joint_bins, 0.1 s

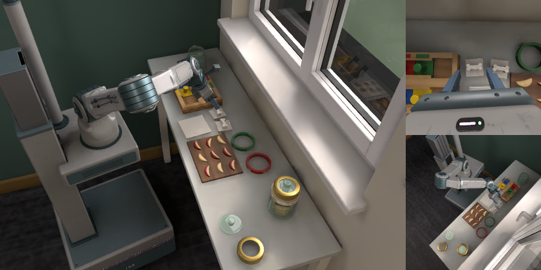R joints 78 54 88 131 90 -50 63, 517 -89 82, 47 -3 -88, -5 -100 0, 61. Torso joints 394. Base. Camera -57 -1118 1079, 32 63 -71, 89 -46 -1

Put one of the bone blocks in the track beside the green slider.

127 128 128 128 127 128 131 140 128 128 128 128
